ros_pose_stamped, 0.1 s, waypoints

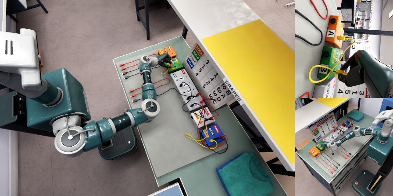R 649 188 908, 66 -45 -60, 61 79 9, 2, tips 16 34 124, 16 57 126, 7 45 64, -10 43 57, -22 42 52. Base. Camera 330 -315 1723, 9 37 -92, 93 -36 -5
pose: {position: {x: 0.6488, y: 0.1878, z: 0.9078}, orientation: {x: 0.308, y: 0.840, z: -0.107, w: 0.434}}
gripper: {position: 0.0017}
thumb: {thumb_x: 0.0164, thumb_y: 0.0344, thumb_z: 0.1245}
index: {index_x: 0.0158, index_y: 0.0572, index_z: 0.1258}
middle: {middle_x: 0.0067, middle_y: 0.0450, middle_z: 0.0636}
ring: {ring_x: -0.0101, ring_y: 0.0430, ring_z: 0.0572}
little: {little_x: -0.0220, little_y: 0.0417, little_z: 0.0519}
base: {forward: 0.0000, left: 0.0000, turn_left: 0.000}

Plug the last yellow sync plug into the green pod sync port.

pose: {position: {x: 0.6449, y: 0.1810, z: 0.9081}, orientation: {x: 0.305, y: 0.840, z: -0.106, w: 0.437}}
gripper: {position: 0.0000}
thumb: {thumb_x: 0.0167, thumb_y: 0.0421, thumb_z: 0.1223}
index: {index_x: 0.0175, index_y: 0.0498, index_z: 0.1237}
middle: {middle_x: 0.0067, middle_y: 0.0450, middle_z: 0.0638}
ring: {ring_x: -0.0106, ring_y: 0.0427, ring_z: 0.0562}
little: {little_x: -0.0215, little_y: 0.0424, little_z: 0.0510}
base: {forward: 0.0000, left: 0.0002, turn_left: 0.000}
